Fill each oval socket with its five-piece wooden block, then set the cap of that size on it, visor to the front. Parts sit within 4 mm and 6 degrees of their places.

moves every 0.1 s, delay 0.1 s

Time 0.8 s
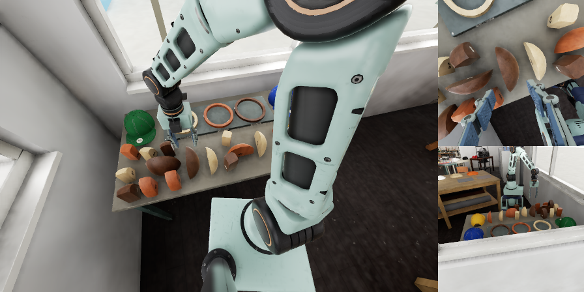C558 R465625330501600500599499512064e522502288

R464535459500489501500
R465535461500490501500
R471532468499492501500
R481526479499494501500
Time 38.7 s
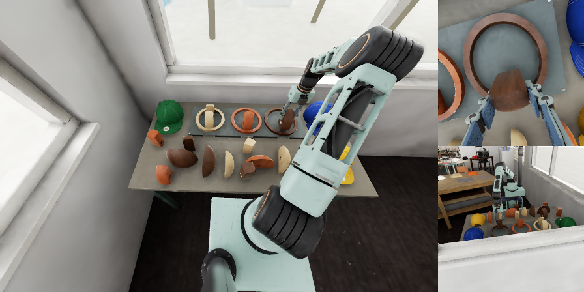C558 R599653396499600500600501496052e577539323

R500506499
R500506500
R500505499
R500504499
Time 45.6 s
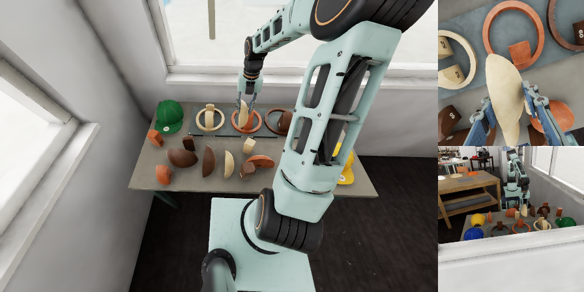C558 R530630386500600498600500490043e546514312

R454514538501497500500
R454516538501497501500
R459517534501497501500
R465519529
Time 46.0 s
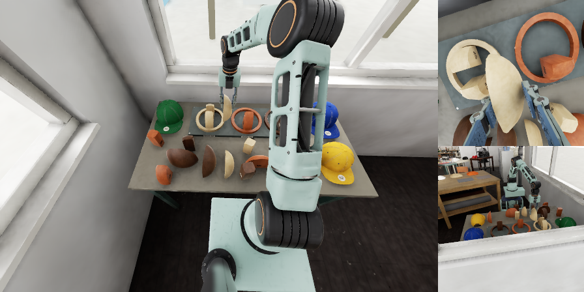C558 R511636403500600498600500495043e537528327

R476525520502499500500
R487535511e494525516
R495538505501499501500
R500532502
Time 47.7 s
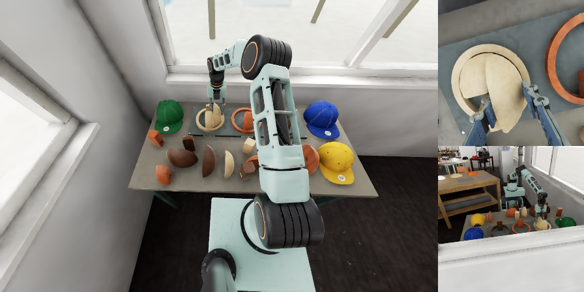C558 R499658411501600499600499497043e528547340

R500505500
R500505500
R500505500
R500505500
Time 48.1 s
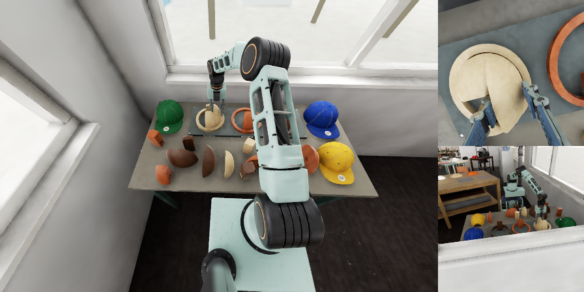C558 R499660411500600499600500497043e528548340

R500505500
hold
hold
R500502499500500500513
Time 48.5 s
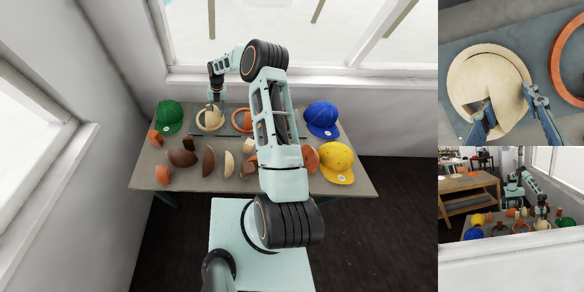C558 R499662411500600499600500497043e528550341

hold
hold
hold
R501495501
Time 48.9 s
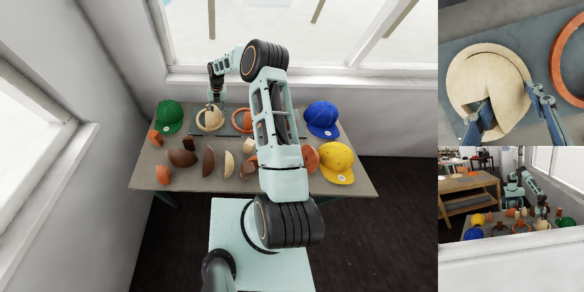C558 R499663411500600499600500497056e528550341

R501483501
R500469500
R499457499
R497454495500498500500
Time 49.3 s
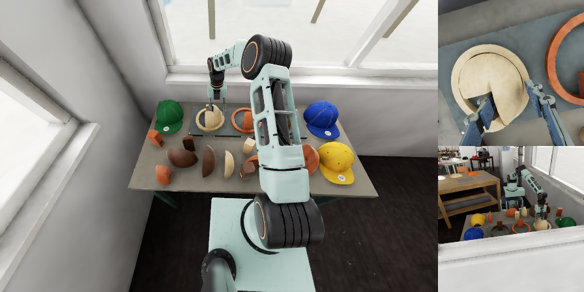C558 R499656411500600499600500497056e528546339

R493464489500494500500
R486479479499488500500
R477490466499480500500
R470497455500474500500
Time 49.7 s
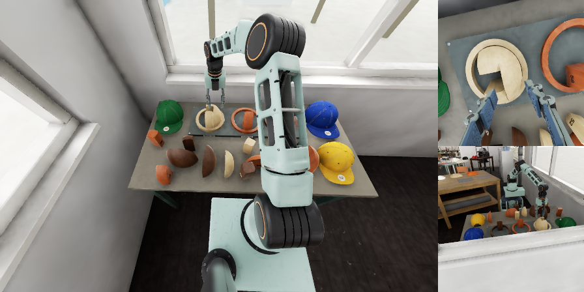C558 R496640406500600499600500506056e529536333

R467500449500471500500
R466500447499469500500e498480483
R466500447499469500500
R465501447499469501500
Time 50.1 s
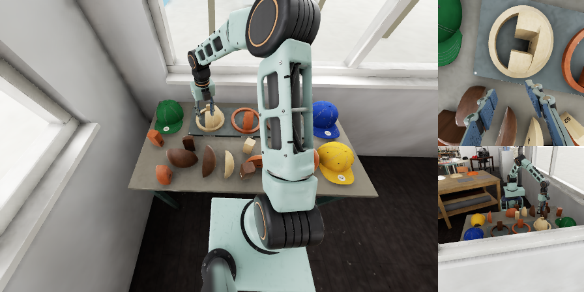C558 R482640385501600500588500547056e527525325

R465501447499470501500
R465501447499470500500
R466500448500470500500
R467501448499470501500
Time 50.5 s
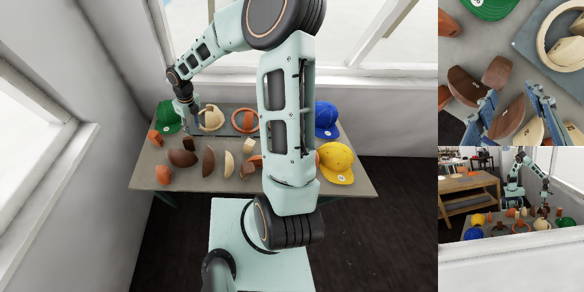C558 R467640362500600500558500582056e523520318

R468502450499472501500
R472505457499475500500
R480510470499483500500e490505503
R489512483499490500500e494506505
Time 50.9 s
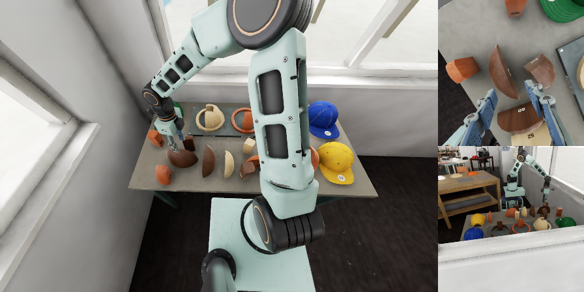C558 R453641341500600500519500598056e517518314

R496507493e498504503
Re501501501
hold
hold
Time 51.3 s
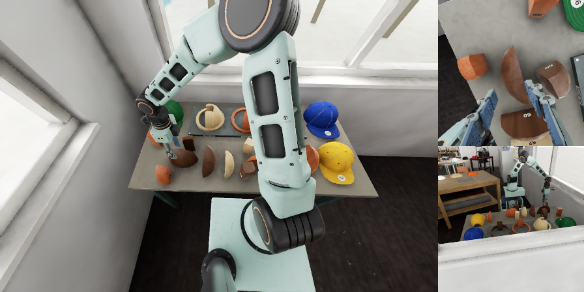C558 R451644336500600499510501599056e515519316

R500514501500500500510
R500528502501500500500
R500540501
R500543500
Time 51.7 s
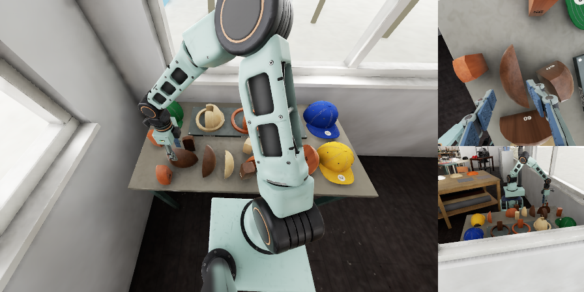C558 R451650337500600500511500599066e513522318

R500535500
R500521500
R500509500
hold
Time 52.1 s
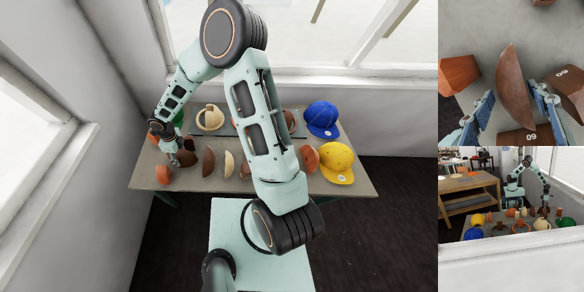C558 R451665337501600500511500599066e507529323

hold
hold
R501500500500500500470
hold
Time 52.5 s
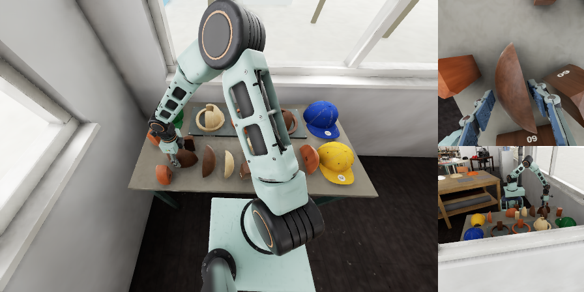C558 R451665337500600500511500599066e507530323

R500500500
hold
hold
hold
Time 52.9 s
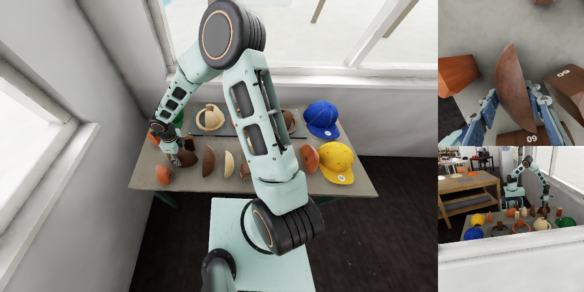C558 R451665337500600500511500599050e507530323

R500498500
R500491500
R500481500
R500465500
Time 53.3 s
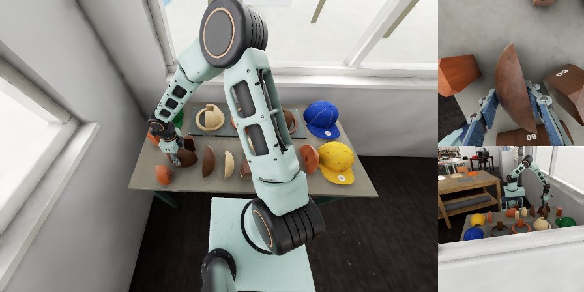C558 R451663337500600500511500599050e507529322

R500451500
R504447502500502500500
R510450506500504500500e525478483
R521457513500507500500
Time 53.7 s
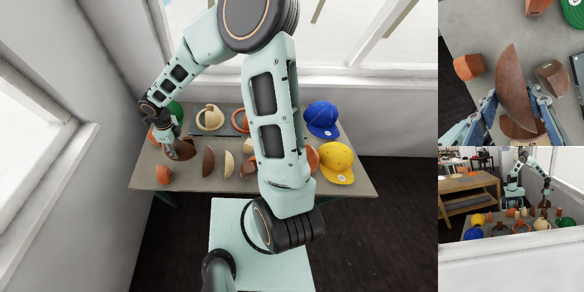C558 R452643337500600500512500599050e515519315

R533465519500510500500
R543478523499514500500
R549488527500516500500
R553495529500517499500
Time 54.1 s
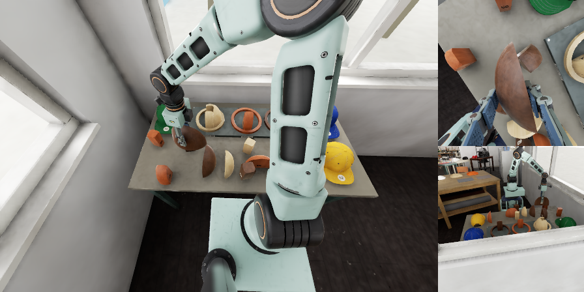C558 R467631346500600500529500596050e527511308

R554497530500517499500
R554498530500518499500
R554498529501517500500
R555497529501517500500
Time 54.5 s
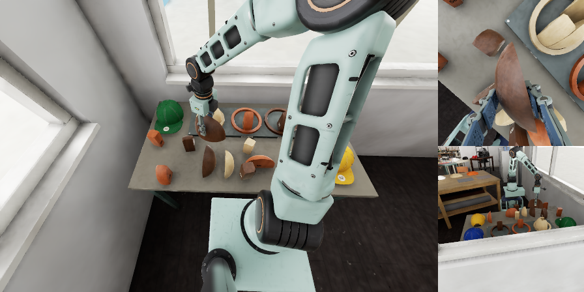C558 R491630358500600499553501585050e537509305

R554497529500518499500
R554498530500518499500
R554498530500517499500
R555497529500517499500
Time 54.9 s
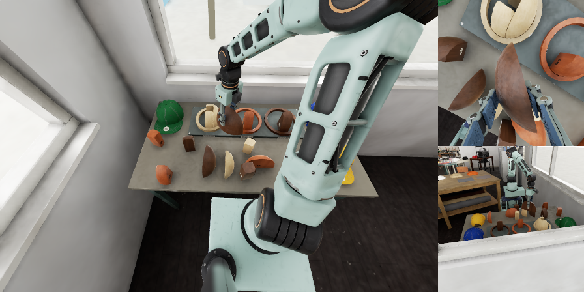C558 R514629371500600499573501568050e544510305

R553497528501517500500e519508508
R553498528501517499500e520510509
R554498529501517499500
R555499529500518499500
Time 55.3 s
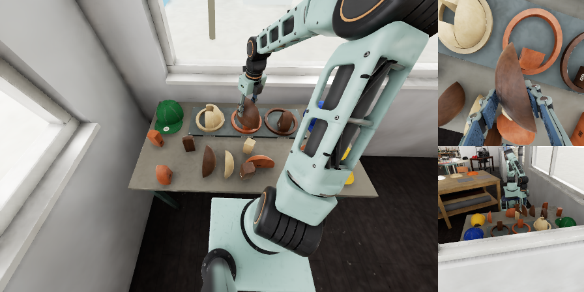C558 R537628383500600499588500547050e553513309

R553500529501518500500
R554502529501517500500
R553506528501517499500
R553512528500517499500
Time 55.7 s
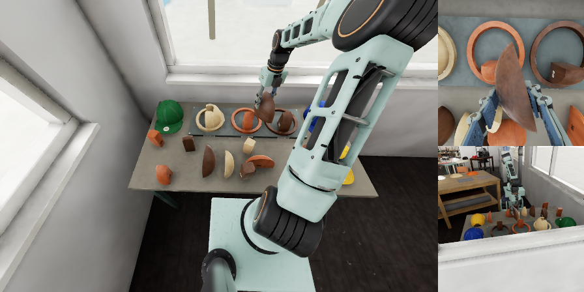C558 R561629396499600499598501522050e560521316

R549516527501516499500
R541520523501513499500
R529524516501509499500
R516533509501506499500
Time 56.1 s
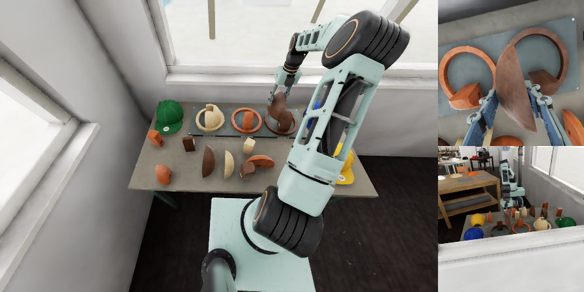C558 R580637406500600499600500500050e567534325

R507541504
R501538501
R499527500
R499513500
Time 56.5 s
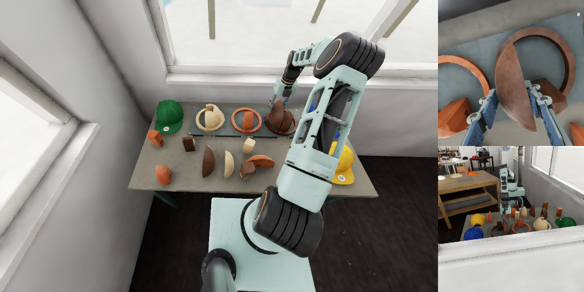C558 R584653408500600499600500497050e570544330

hold
hold
hold
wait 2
R502500499
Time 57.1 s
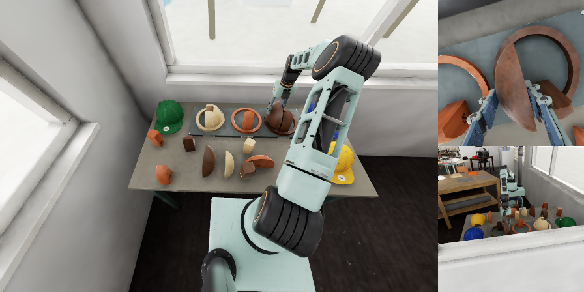C558 R584655408500600500600500497050e570545331

R504501499500501500500
R505502499
R505501499
R504502499
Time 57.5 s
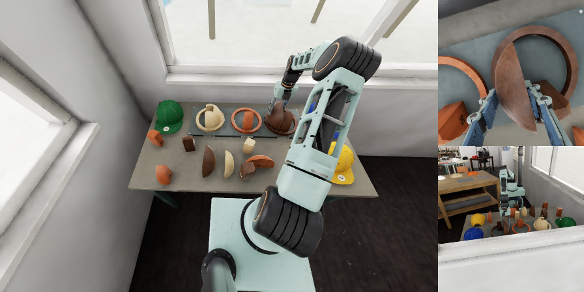C558 R585656408500600500600500496050e571546331

R502504499
R500505500
R500505500
R500505500
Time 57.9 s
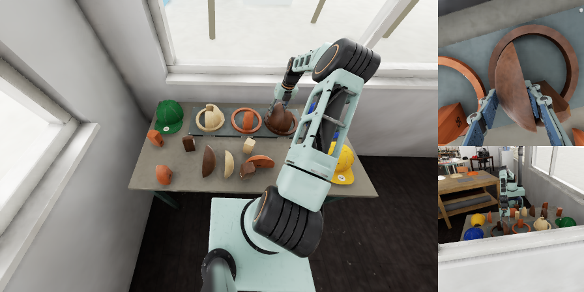C558 R586658407500600500600500496050e571547331

R500505500
R499504500
R499504500
R499503500
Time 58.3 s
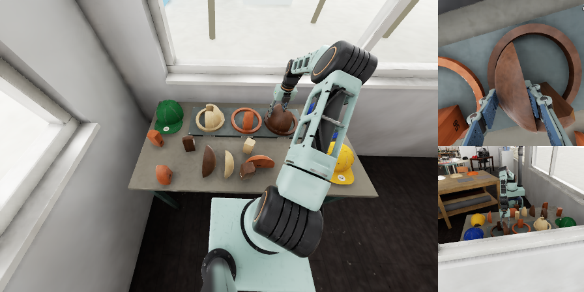C558 R586660407500600500600500496050e571548332

R499501500500500501500
hold
hold
R499500500500500500512
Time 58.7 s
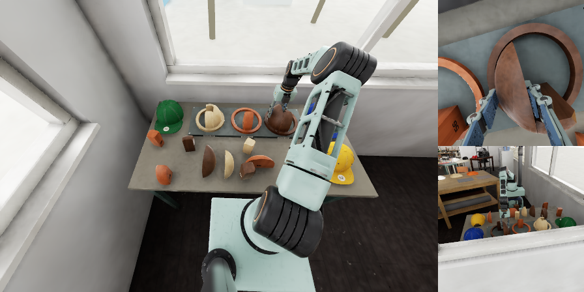C558 R586661408500600500600500496050e571549332

R499501500
hold
hold
hold
R500492499
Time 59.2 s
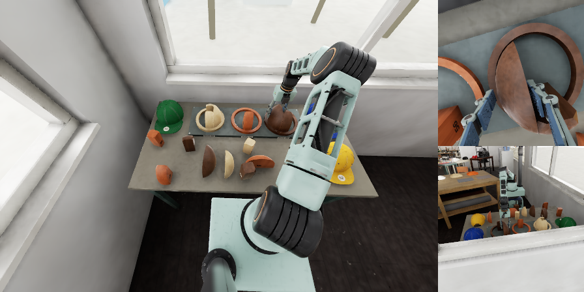C558 R586661408500600500600500496062e571549332

R501480500e502491494
R501465500e501484491
R501452500
R496453498500497500500
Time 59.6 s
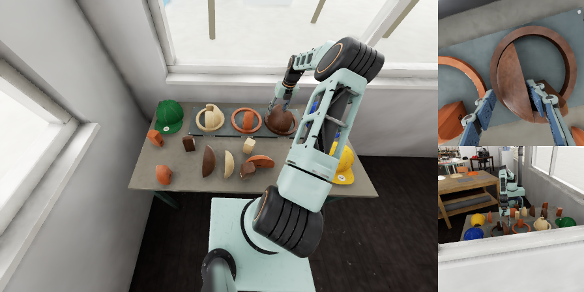C558 R586653407500600500600500496062e572545330

R490464495500494500500
R479479488499488500500
R466490480499480500500
R456497474500474500500
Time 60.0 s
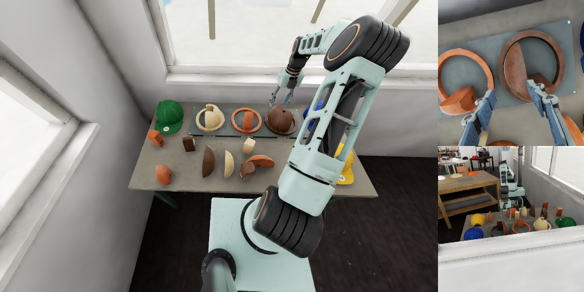C558 R581637405500600500600500506062e569534324

R450500470500470500500
R448502468499469501500
R446502468499468501500
R447502469500468500500e491484486
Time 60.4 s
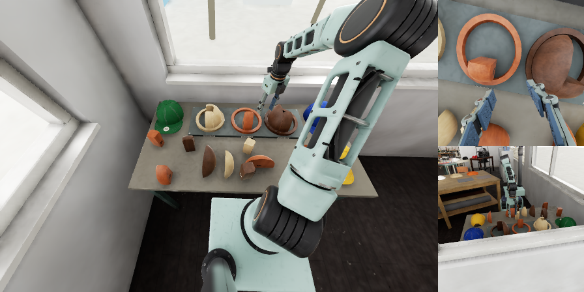C558 R561637393500600500588500547062e563523317

R446502468500468500500e490486487
R448502468499469501500
R448502469499469501500
R447502469499469500500
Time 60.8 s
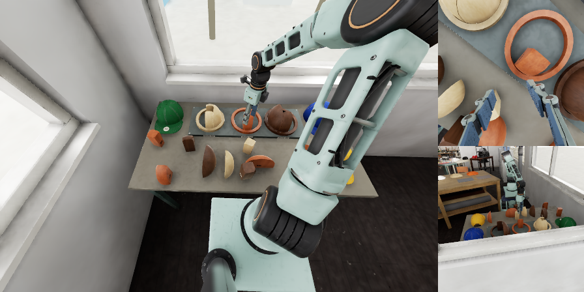C558 R538638379500600500557500582062e558516311

R446501468499468500500
R447502468499468501500
R448502469499469501500
R448502469500469501500
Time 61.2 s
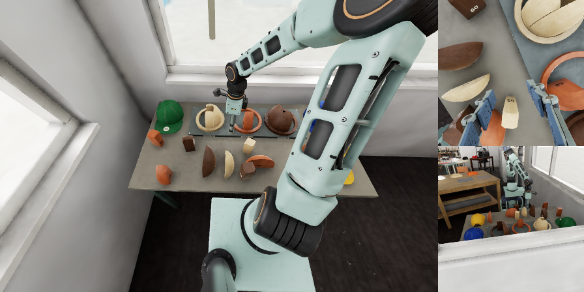C558 R515639365500600500512500599062e552513309

R446502468500469501500
R448502468499469500500
R448502468499468500500e484506511
R447502468499469501500e482508513
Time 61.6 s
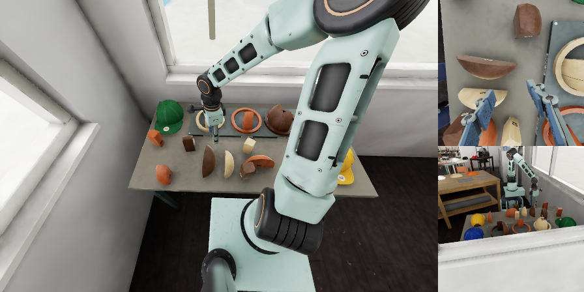C558 R492640352501600500465500594062e543513310

R447502468500469501500e478509513
R447502468500469501500
R448502468500469501500
R447502468500468501500
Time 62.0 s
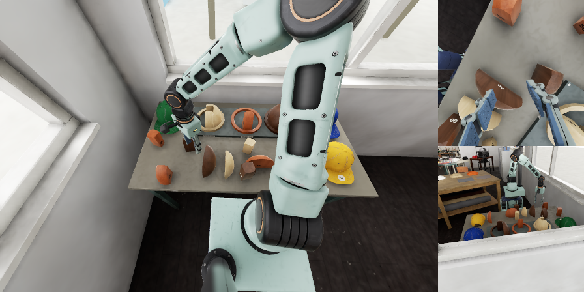C558 R469640338501600500426501568062e534516316

R447502468500468500500
R448503469500469500500
R452505470500472501500
R462508476499478501500
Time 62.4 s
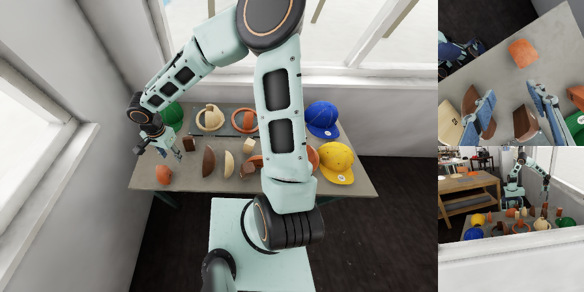C558 R446641324501600500403501526062e519523321

R475512485500485501500
R487511493500492501500
hold
hold
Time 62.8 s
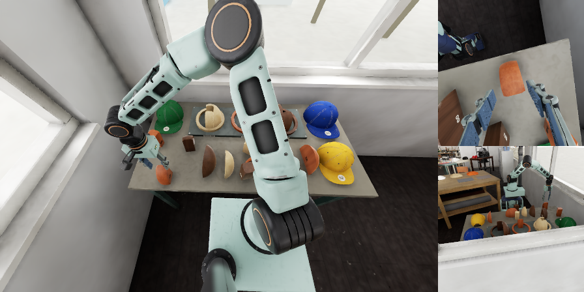C558 R434646317501600500400501501062e508530324

hold
R500500500500500500500
R500503500500500500503
R500513500
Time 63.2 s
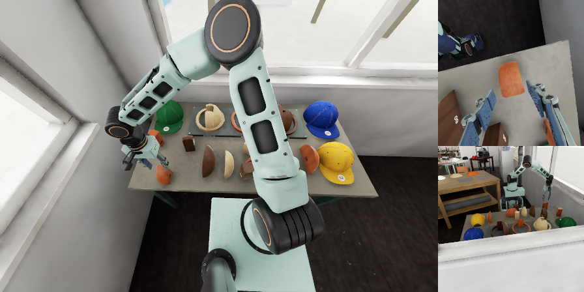C558 R434646317500600500400500501062e508530324

R500525500
R500534500e488519510
R500536500
R500528501
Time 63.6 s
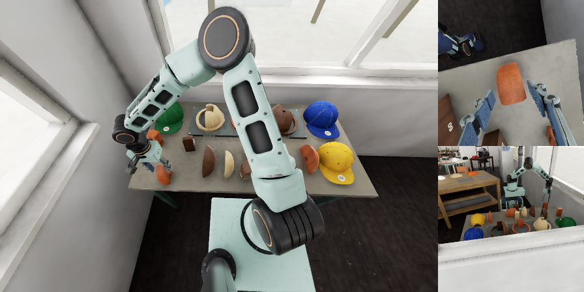C558 R434655317501600500400501501065e505535327

R500517500
R500507500
hold
R500500500
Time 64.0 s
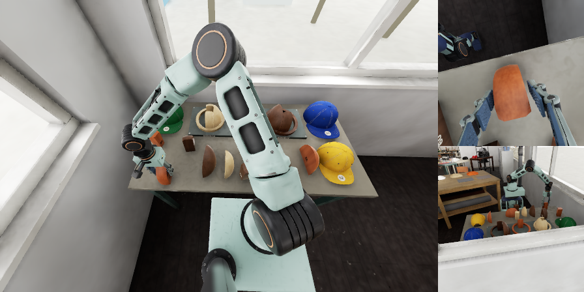C558 R434664317500600500400500501065e502540328

hold
R500500500500500500469
hold
hold
hold
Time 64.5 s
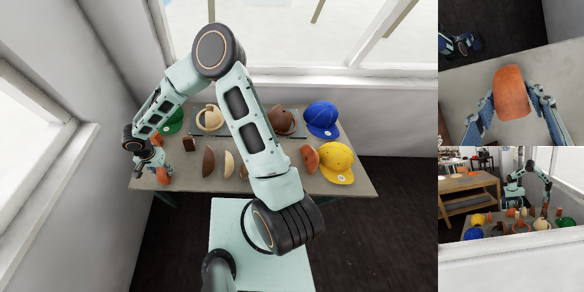C558 R434664317500600500400500501050e502540328

hold
hold
R500498500
R500491500
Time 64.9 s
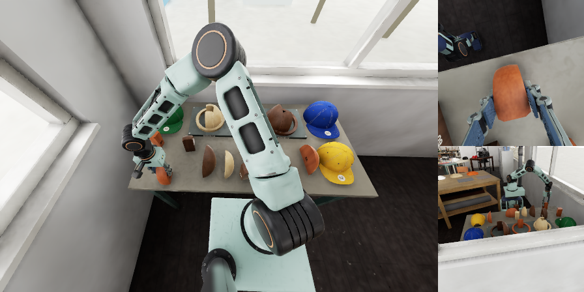C558 R434664317500600500400500501049e502540328

R500482500500501500500
R503470503500503500500
R507461507500506500500
R518461517500514500500
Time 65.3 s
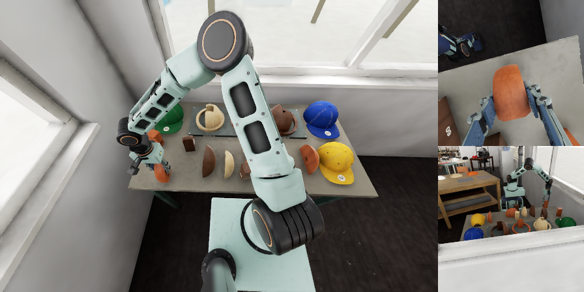C558 R435654318500600500400500504049e505535326

R528465526500523500500
R535467533500529500500
R538467537500532499500
R540469538499533499500e535481486
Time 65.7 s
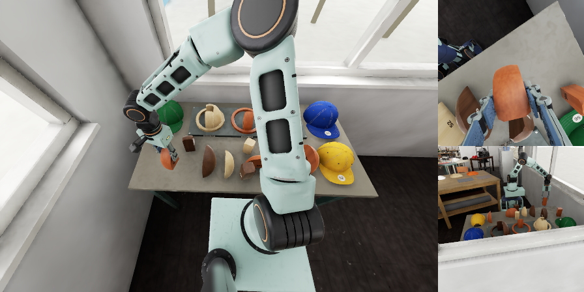C558 R447639330499600500408499539049e519523321

R541473539500534500500e532483485
R544482541500535500500
R545490543500537499500
R545496543500537499500
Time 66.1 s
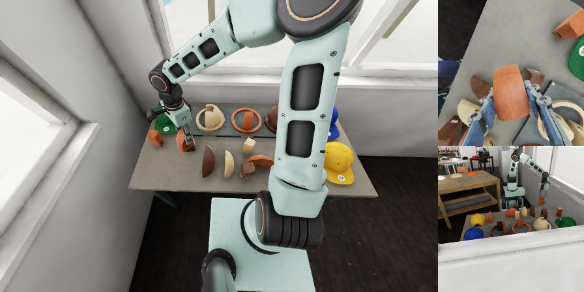C558 R466629347499600500440500580049e533515314

R547498544501538499500
R546498543501537500500
R546497543500538500500
R546497543500538500500
